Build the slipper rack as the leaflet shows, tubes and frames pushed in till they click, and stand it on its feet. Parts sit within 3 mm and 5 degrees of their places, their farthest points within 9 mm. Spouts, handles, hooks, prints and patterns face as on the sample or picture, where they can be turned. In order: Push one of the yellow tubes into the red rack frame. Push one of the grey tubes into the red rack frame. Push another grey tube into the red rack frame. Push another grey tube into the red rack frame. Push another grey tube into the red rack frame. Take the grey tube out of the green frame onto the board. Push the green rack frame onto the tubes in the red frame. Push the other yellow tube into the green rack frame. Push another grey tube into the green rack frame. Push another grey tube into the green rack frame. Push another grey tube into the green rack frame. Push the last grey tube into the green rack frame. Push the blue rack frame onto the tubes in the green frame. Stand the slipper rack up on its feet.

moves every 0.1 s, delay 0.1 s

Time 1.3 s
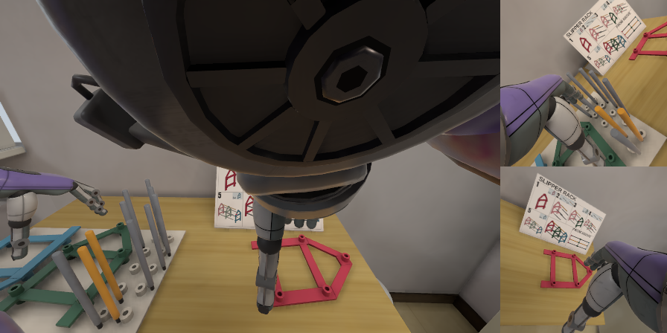C524 R509543286500600500539500592096t515488623i521606624m504606625r487607622e574496256 L413559312500600500461500408096t515512623i521394624m504394625r487393622e377559240 E523524

hold
R500498500 L500498500
R500492500e500499503 L500492500e502499505
R500484499e499494504 L500484500e503495508
R499477499501500500500e499488503 L500477500501500500500e503489510
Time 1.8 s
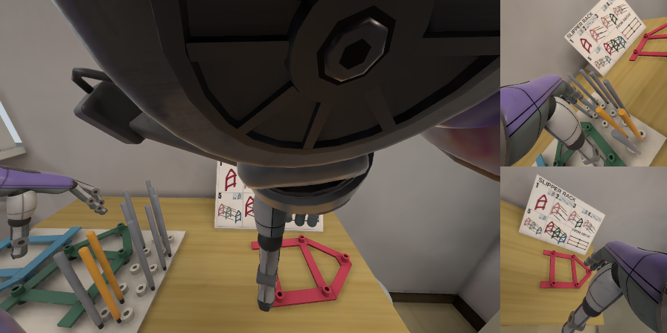C524 R509542286500600500539500592096t515488623i521606624m504606625r487607622e574497257 L413559312500600500461501408096t515512623i521394624m504394625r487393622e378561242 E523524

R500472500e498484500 L500472500e502485512
R500474500e499483499 L500474499e502483509
R500475500e499481498 L500475500e501481506
R500478500e499480498 L500478500e501482503
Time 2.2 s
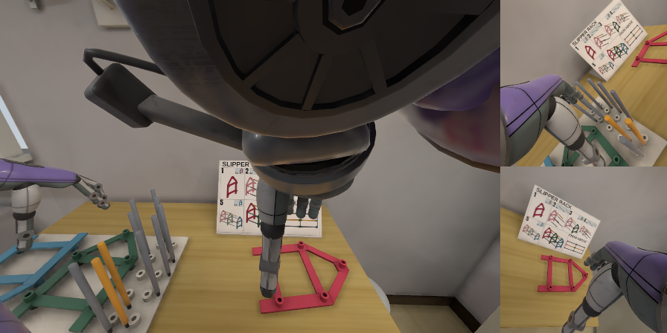C524 R510540288500600501539499592096t515488623i521606624m504606625r487607622e575499259 L414557314500600501461501408096t515512623i521394624m504394625r487393622e380563249 E523524

R500476500e499479497 L500476500500500500500e501481504
R500476499e499479496 L500476500e501481503
R500477499e499479495 L500477500e501480503
R500479500e499480495 L500479500e501482503
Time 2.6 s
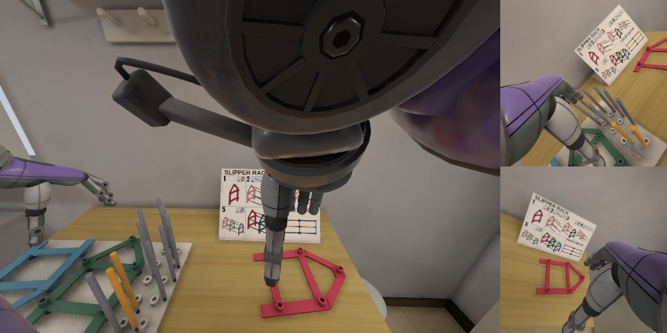C524 R511541291500600501539499592096t515488623i521606624m504606625r487607622e576501261 L416558318501600501461501408096t515512623i521394624m504394625r487393622e381566254 E523524

R500482501e499482496 L500481500e502483502
R500489501e500485496 L500488501e503486499
R501497502499500500500e501494499 L500496501499500500500e503494500
hold
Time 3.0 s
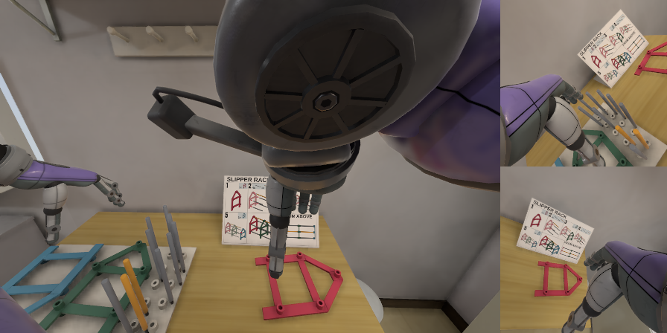C524 R513545295500600501539500592096t515488623i521606624m504606625r487607622e577504263 L417562321500600501461501408096t515512623i521394624m504394625r487393622e384569258 E523524

L500501500
hold
hold
hold
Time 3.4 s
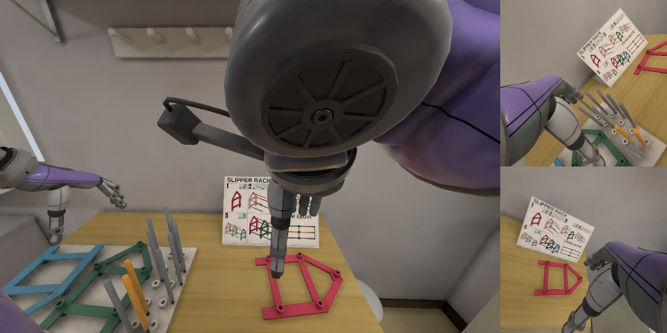C524 R513545295500600500539500592096t515488623i521606624m504606625r487607622e577505263 L417562321500600500461500408096t515512623i521394624m504394625r487393622e384570258 E523524

B500502504
B499506512
B498512523
B498517533
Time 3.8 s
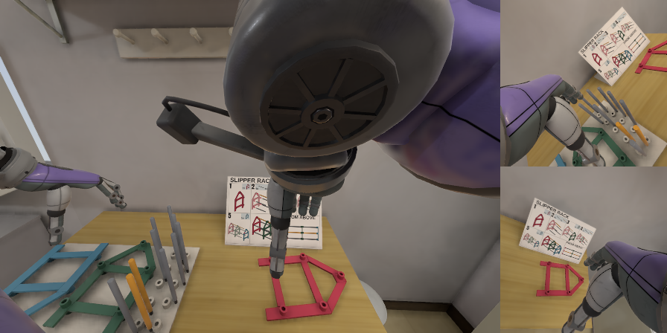C524 R513545295500600500539500592096t515488623i521606624m504606625r487607622e577505263 L417561321500600500461500408096t515512623i521394624m504394625r487393622e383570258 E523524

B497522542
B496525550
B495529557
R499500499 B494532564
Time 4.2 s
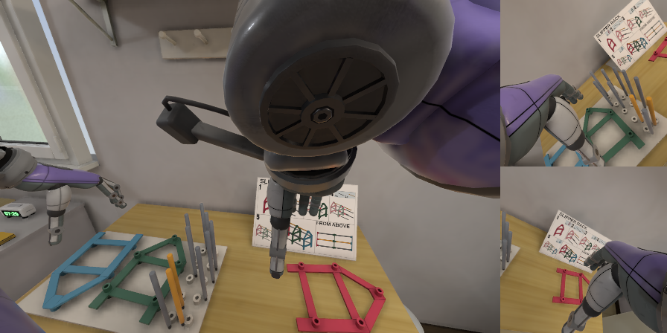C524 R513545295500600500539500592096t515488623i521606624m504606625r487607622e580505260 L417561321500600500461500408096t515512623i521394624m504394625r487393622e386570259 E523524

B494534568
B493536572
B493538575
B493539576
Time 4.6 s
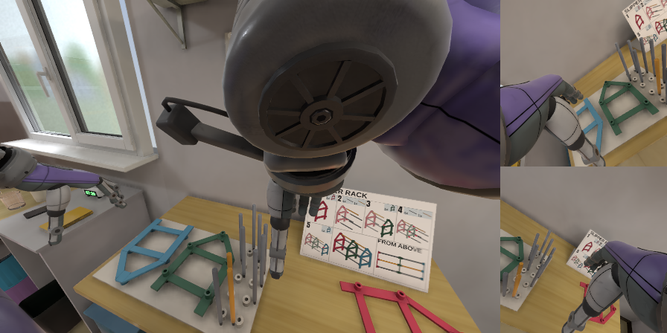C524 R513545295500600500539500592096t515488623i521606624m504606625r487607622e580505260 L417561321501600500461500408096t515512623i521394624m504394625r487393622e387570260 E523524

B493538575
B493538575
B493535570
B494533566
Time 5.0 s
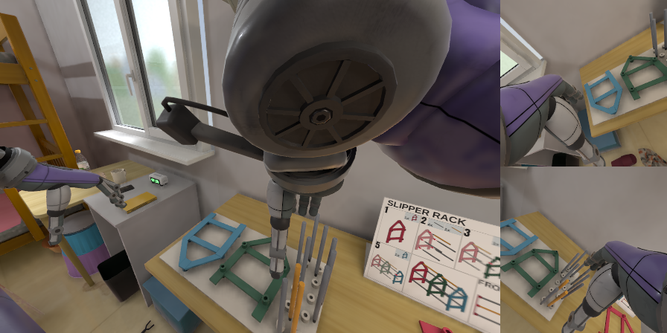C524 R513545295500600500539500592096t515488623i521606624m504606625r487607622e581505260 L417562321501600500461501408096t515512623i521394624m504394625r487393622e387570260 E523524

B495531561
B496527554
B496523545
B497519537
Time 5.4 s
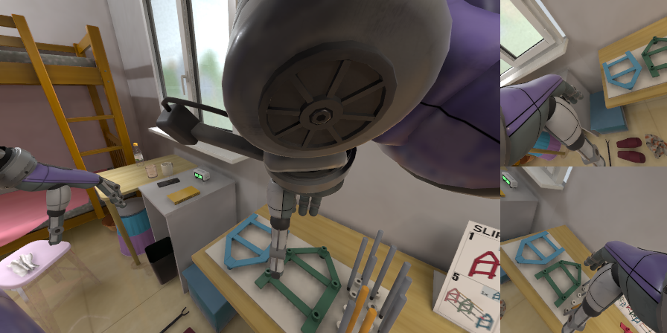C524 R513545295500600500539500592096t515488623i521606624m504606625r487607622e580505261 L417562321501600500461501408096t515512623i521394624m504394625r487393622e387570259 E523524

B498514527
B499509518
hold
hold
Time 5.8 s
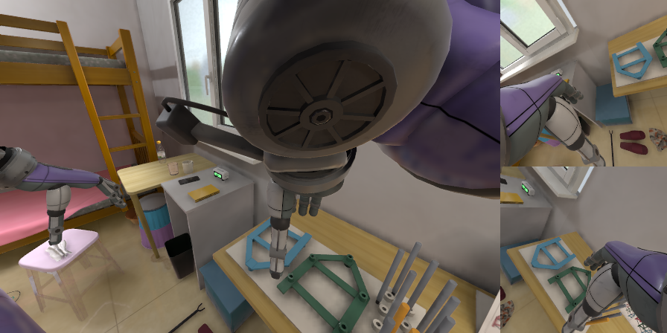C524 R513545295500600500539500592096t515488623i521606624m504606625r487607622e578505262 L417562321501600500461501408096t515512623i521394624m504394625r487393622e385570258 E523524

hold
hold
hold
hold
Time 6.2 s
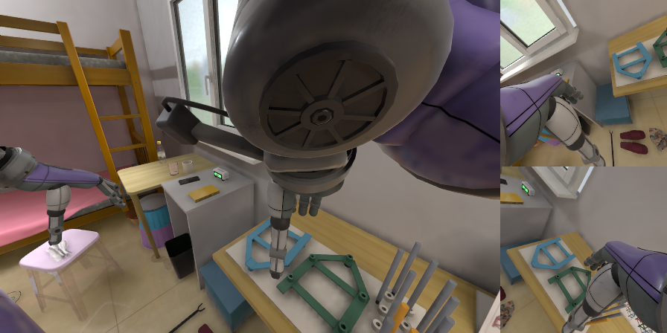C524 R513545295500600500539500592096t515488623i521606624m504606625r487607622e577505263 L417561321501600500461500408096t515512623i521394624m504394625r487393622e384570258 E523524

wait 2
Rm500499500
Ri498500500m500488501r500494501
Ri496500500m500457488r500467498
Ri495500500m502442464r502438474
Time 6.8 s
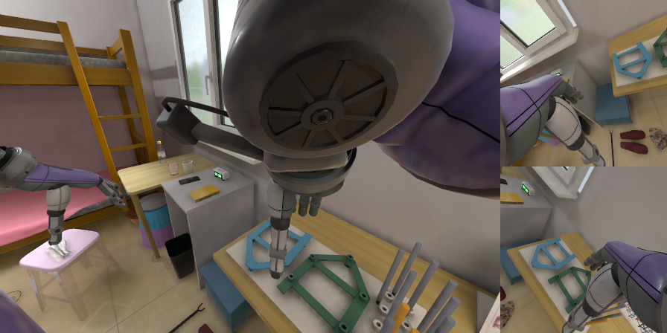C524 R513545295500600500539500592096t515488623i520606624m504598626r487603622e577505263 L417561321500600500461500408096t515512623i521394624m504394625r487393622e384570258 E523524

Rm502456455r502445453
Ri498500500m502480466r504471450
Rm501495485r501494470
Rm500498493r500499489
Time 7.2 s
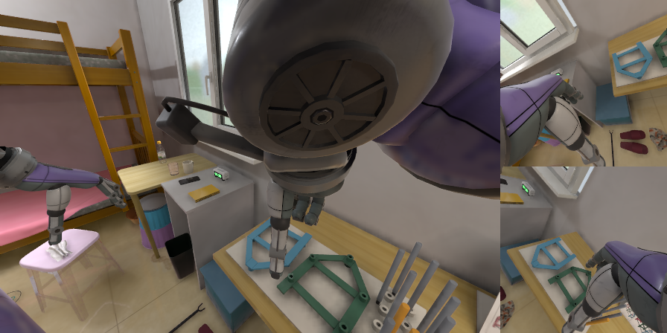C524 R513545295500600500539500592071t515488623i516605624m506544580r490541573e577505263 L417561321500600500461500408096t515512623i521394624m504394625r487393622e384570258 E523524

Rm500500495r500500496
Rr500500498
R499502499499500502500
R496504497497501505500
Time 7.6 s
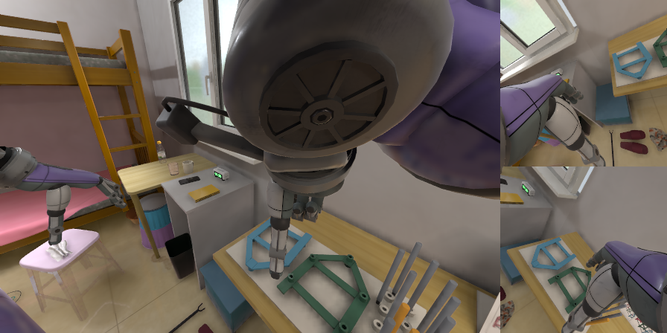C524 R513545295500600500539500592072t515488623i515605624m506544575r490540566e577505263 L417561321501600500461500408096t515512623i521394624m504394625r487393622e384570258 E523524

R493507494494501508500e505503499
R490509491492502512500e505503498
R486510487489503516500e510507498
R482510483486505520500e510510499
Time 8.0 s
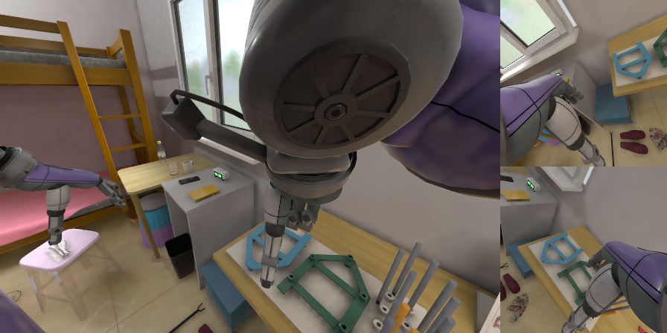C524 R509548292486599491541514590072t515488623i515606624m506544574r490540566e580507263 L417561321501600500461500408096t515512623i521394624m504394625r487393622e384569258 E523524

R479508481483506523500e511509497
R476505478480508526500e515512496
R473500475476511530500e517516496
R472491475473515532500e517517495
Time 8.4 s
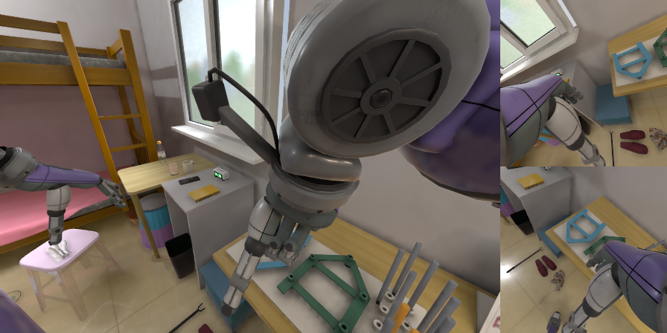C524 R498551282452583470538550578072t515488623i515606624m506544574r490540566e585512261 L417561321501600500461500408096t515512623i521394624m504394625r487393622e384570258 E523524

R471482476468518534500e518518494
R472470479464521536500e520520492
R476462487460523537500e520522491
R482451497455526538500e520522489
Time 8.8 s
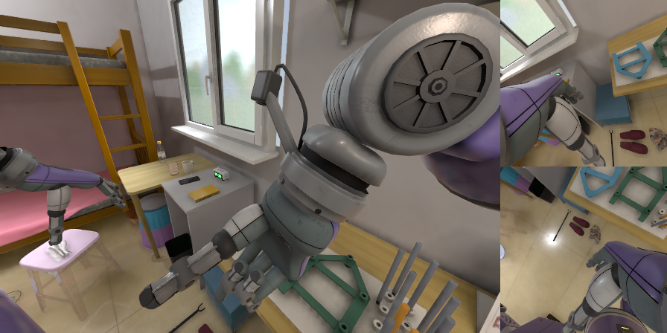C524 R485540273413532462518592536072t515488623i515606624m506544574r490540566e592519259 L417562321501600500461500408096t515512623i521394624m504394625r487393622e384570258 E523524

R490445510450528539500e520524488
R501443524447529537500e519524487
R512445538443529537500e518524486
R522453548443528536500e516521486
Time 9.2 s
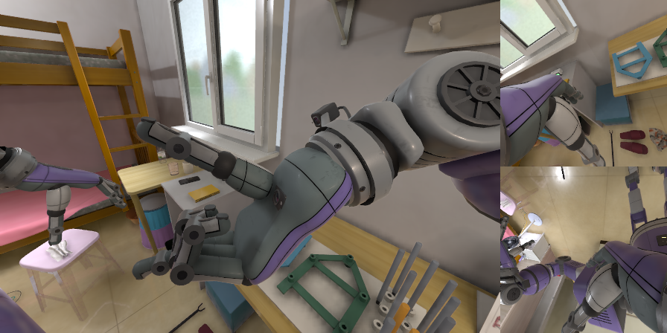C524 R481518278404472495474593476072t515488623i515606624m506544574r490540566e598526255 L417561321501600500461500408096t515512623i521394624m504394625r487393622e384570258 E523524

R527465555445527535500e513517488
R527479556450526531500e508511492
R526493556453525526500e505507495
R525507552456525521500e501502498
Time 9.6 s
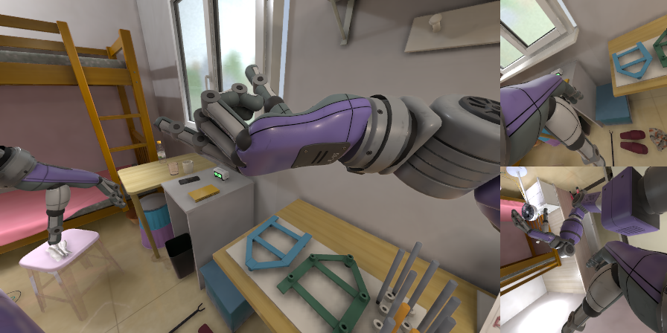C524 R493501304440456567420525445072t515488623i515606624m506544574r490540566e604532250 L417561321501600500461501408096t515512623i521394624m504394625r487393622e384569258 E523524

R525522547457526517500e501500499
R526537540457526512500e500498500
R531547534457526510500e501499499
R540551526457527508500e502496496
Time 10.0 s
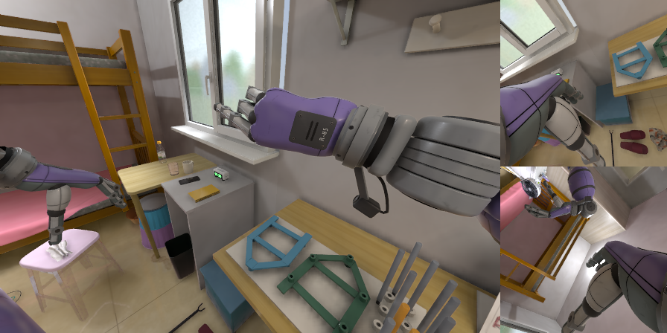C524 R505513325477500597405479477072t515488623i515606624m506544574r490540566e604532249 L417561321500600500461500408096t515512623i521394624m504394625r487393622e384569258 E523524

R552549518457529508500e507498491
R565542509458530510500e511498484
R571531500463528512500e513498479
R573521491466527514500e516499474
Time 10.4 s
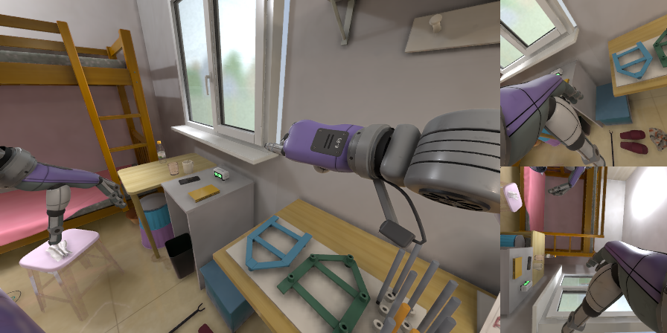C524 R530534330511556582411468533072t515488623i515606624m506544574r490540566e608531243 L417561321501600500461501408096t515512623i521394624m504394625r487393622e384570258 E523524

R567516483469525515500e515500474
R559511476472523515500e513500474
R550507472474520514500e511500476
R542505469477516513500
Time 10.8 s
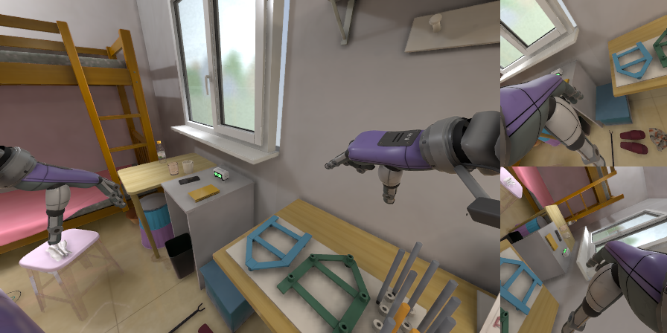C524 R557542321517587545436475573072t515488623i515606624m506544574r490540566e614532232 L417561321501600500461501408096t515512623i521394624m504394625r487393622e384569258 E523524

R533504470480513512500
R525501471483510511500
R520499473485508510500
R516498477488506508500
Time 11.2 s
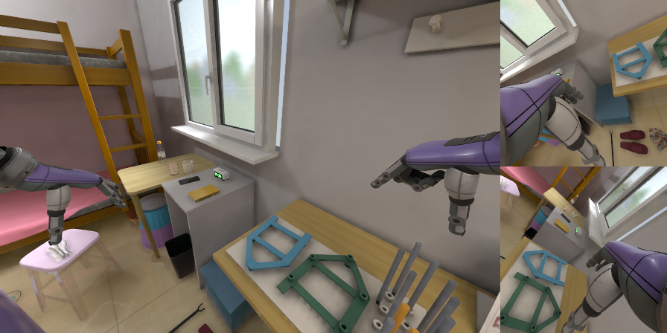C524 R570544308507598517453488588072t515488623i515606624m506544574r490540566e617531223 L417561321501600500461500408096t515512623i521394624m504394625r487393622e384570258 E523524

R511498482491504506500
R507499487493503504500
R504499491495502503500
R502499496
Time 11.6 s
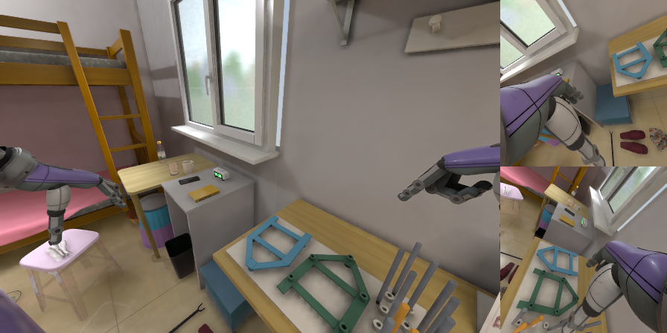C524 R574543300499600505459495591072t515488623i515606624m506544574r490540566e618531220 L417561321501600500461500408096t515512623i521394624m504394625r487393622e384570258 E523524

hold
hold
R500495500t500501500i500499500
R500489500t500506502i500494502
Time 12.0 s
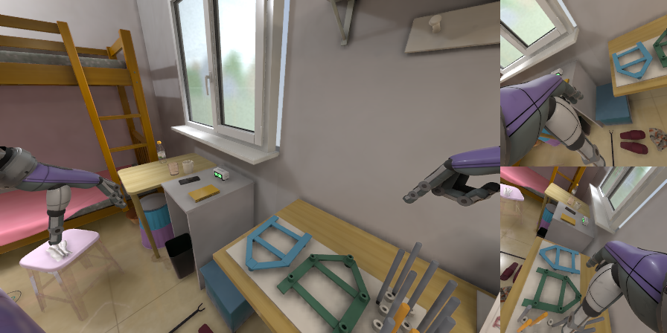C524 R574543299498600503460496591072t515488623i515606624m506544574r490540566e618531220 L417561321501600500461500408096t515512623i521394624m504394625r487393622e384570258 E523524

R500484500t500511501i500489501
R499482500t500515501i500485501
R500482501i500488500
R500486500t500510500i500489500
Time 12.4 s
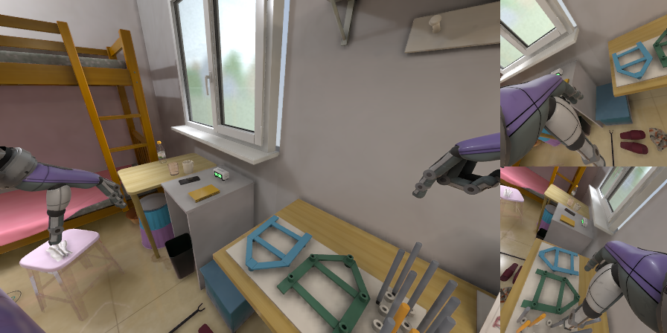C524 R574537299498600504459496591054t515499625i516593626m506544574r490540566e617529222 L417561321500600500461500408096t515512623i521394624m504394625r487393622e384570258 E523524

R500499500t500512500i500488500
R500512500t500512500i500489500
R500520500t500510500i500488500
R500520500t500509500i500488500
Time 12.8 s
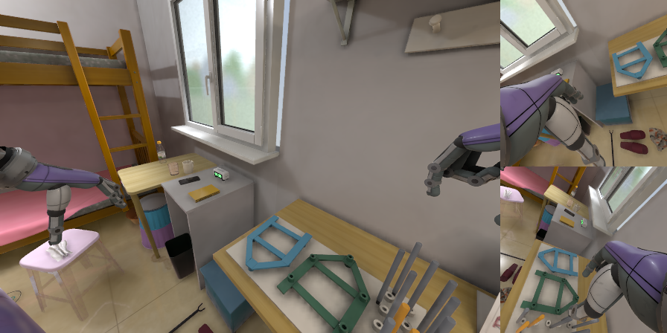C524 R574536299498600503459496591033t515513625i516579626m506544574r490540566e617528222 L417561321500600500461500408096t515512623i521394624m504394625r487393622e384570258 E523524

R500521500t500509500i500490500
R500520500t500510500
R500520500t500503499i500495499
R500520500t501512497i502486496m500500498r500500498
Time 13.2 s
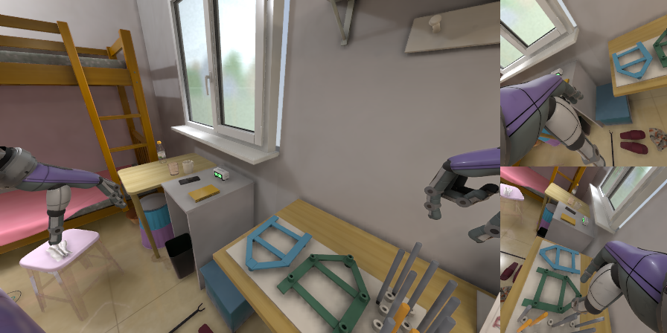C524 R574545299498600503459496591016t515524625i516567626m506543574r490540566e618532220 L417561321501600500461500408096t515512623i521394624m504394625r487393622e384570258 E523524

R500520500t500501500i500499500m501500500r500499500
R500519500t500509498i500494498m500500499r500500499
R500519500t499497501i498507502m500500501r500500501
R500520500
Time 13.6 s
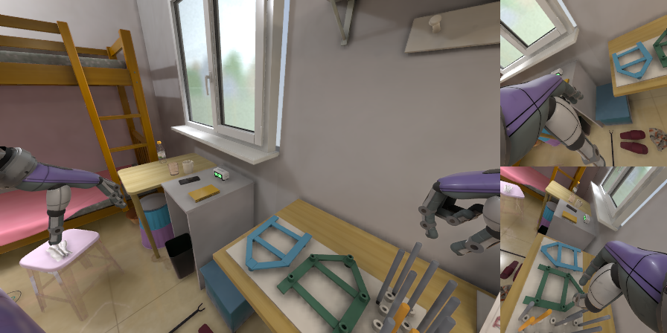C524 R574554299498600504459496591004t515532623i516559624m506543573r490540565e619537217 L417561321501600500461500408096t515512623i521394624m504394625r487393622e384570258 E523524

R500520500
R500520500
R501519500
R500520500
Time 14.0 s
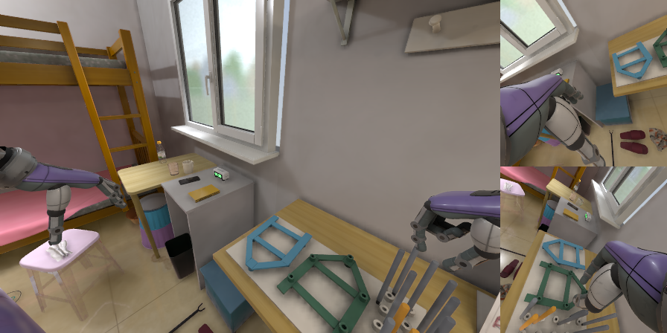C524 R574562299498600503460496591011t515528624i515565625m506544574r490540566e620540215 L417561321501600500461500408096t515512623i521394624m504394625r487393622e384570258 E523524

R500520500
R500520500
R500520500
R500520500
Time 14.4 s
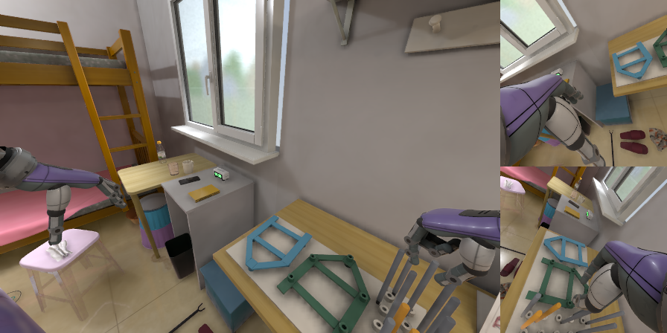C524 R574571299498600503460496591011t515528624i515565626m506544574r490540566e620543213 L417561321501600500461500408096t515512623i521394624m504394625r487393622e384570258 E523524

R500520500
R500520500
R500520500
R500520500e500503497
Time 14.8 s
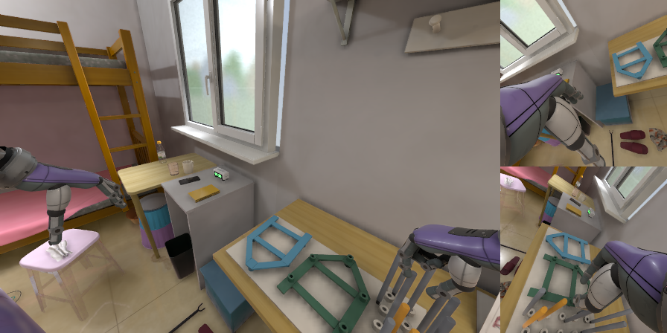C524 R574579299498600503459496591011t515528624i515565626m506544574r490540566e620546212 L417561321501600500461500408096t515512623i521394624m504394625r487393622e384570258 E523524

R500517500
R500513500
R500508500
hold
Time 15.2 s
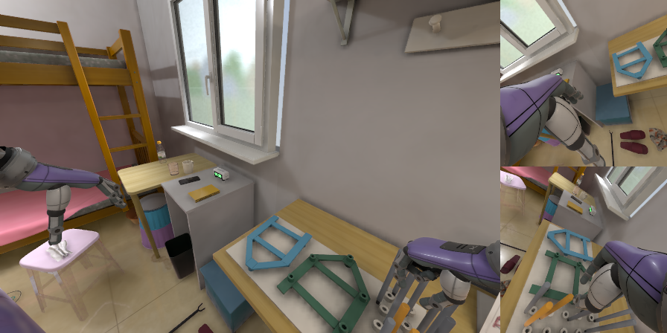C524 R574585299498600503460496591011t515528624i515565626m506544574r490540566e620547211 L417561321501600500461500408096t515512623i521394624m504394625r487393622e384570258 E523524

hold
E498500
E483504
E456511
E421520
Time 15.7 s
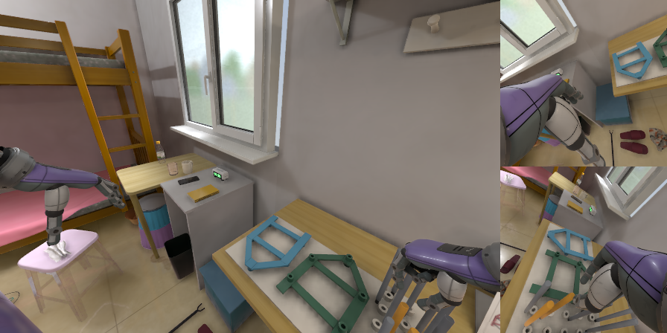C524 R573586300498600503458496591011t515528624i515565626m506544574r490540566e620547212 L416561320501600500462500408096t515512623i521394624m504394625r487393622e384569256 E523524

E390528
E368533
E359535
E365534
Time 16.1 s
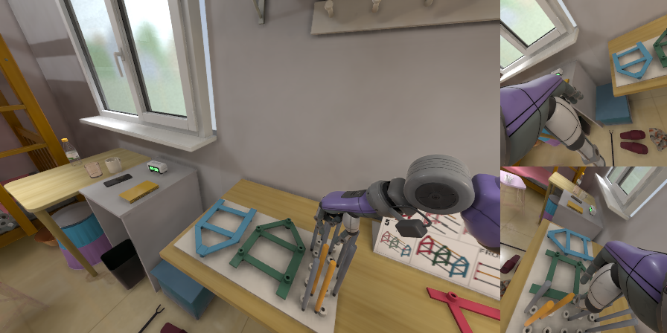C531 R531582326497600502422496562011t515528624i515565626m506544574r490540566e612544268 L381558273500600500508500400096t515512623i521394624m504394625r487393622e382566201 E496531

R500500500501500500500 E384529
E416521
hold
hold
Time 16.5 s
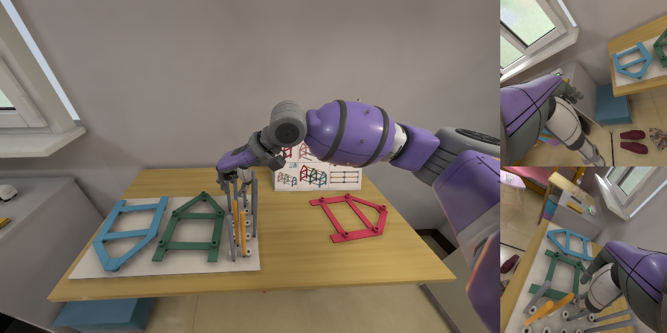C537 R484580330496600502403496523011t515528624i515565626m506544574r490540566e583542313 L372556218500600501550500413096t515512623i521394624m504394625r487393622e403564154 E470537

hold
hold
hold
hold
hold
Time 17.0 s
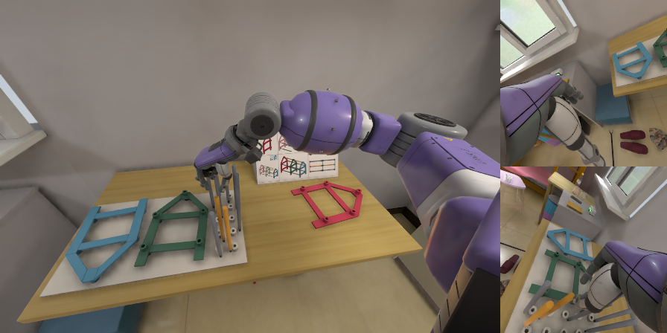C538 R476579329496600501401496515011t515528624i515565626m506544574r490540566e576541319 L373555209500600501556500417096t515512623i521394624m504394625r487393622e409563147 E466538

R501506500499500500500
R501512500
R501520500
R501523500
R501522500
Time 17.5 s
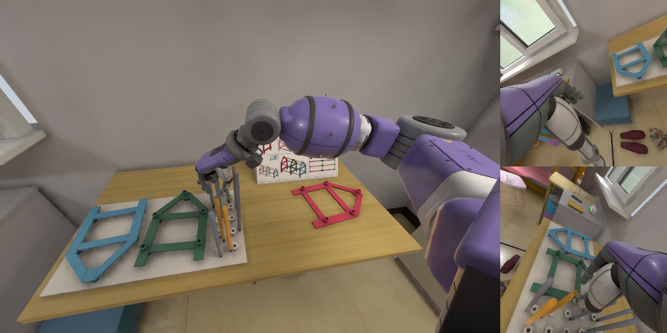C538 R477585329496600500401496515011t515528624i515565626m506544574r490540566e577544319 L373555209500600501556500417096t515512623i521394624m504394625r487393622e409563147 E466538

R500516500
R500508500
hold
R500500500
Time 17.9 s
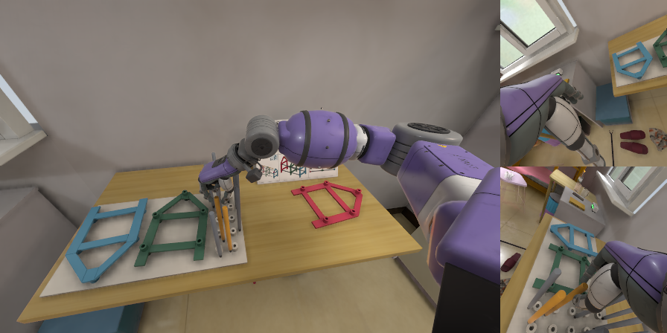C538 R477591329496600500401496515011t515528624i515565626m506544574r490540566e577545318 L373555209500600501556500417096t515512623i521394624m504394625r487393622e409563147 E466538

hold
Rt500503500i500497500
Rt500505500i500495500
Ri500494500
Rt500504500i501494500
Rt500504500i501494500
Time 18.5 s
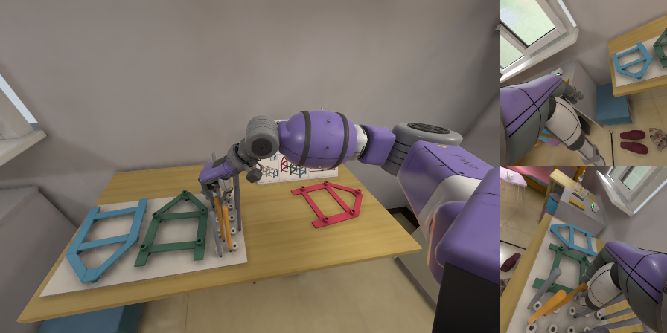C538 R477591329496600500401496515004t515532624i516560626m506543574r490540566e577545318 L373555209500600501556500417096t515512623i521394624m504394625r487393622e409563147 E466538

Rt501500500i500498499
Rt501504499i501495498m500500499r500500499
Rt501509497i501491496m500500497r500500497
R500499500t501512496i502489496
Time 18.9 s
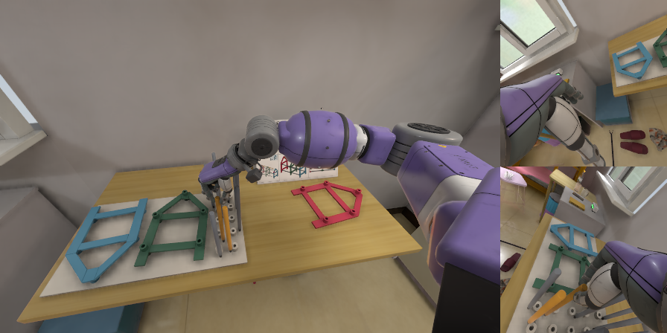C538 R477591329496600500401496515002t515533624i516557625m506544573r490540565e577545318 L373555209500600501556500417096t515512623i521394624m504394625r487393622e409563147 E466538

R500494500m500500497r500500497
R501488500m500500497r500500497
R506480501m500500497
R515475501m500500497r500500497
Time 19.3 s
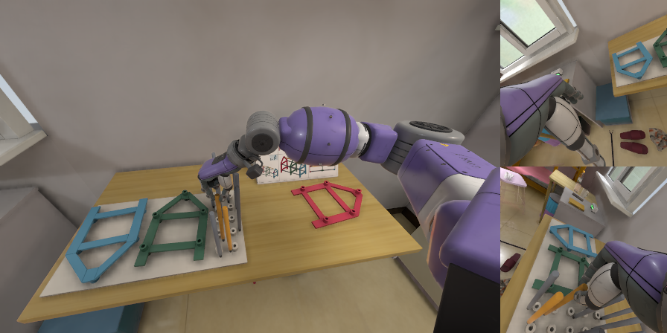C538 R478586329496600500401496515001t515534624i516557625m506544569r490540561e578543318 L373555209500600501556500417096t515512623i521394624m504394625r487393622e409563147 E466538

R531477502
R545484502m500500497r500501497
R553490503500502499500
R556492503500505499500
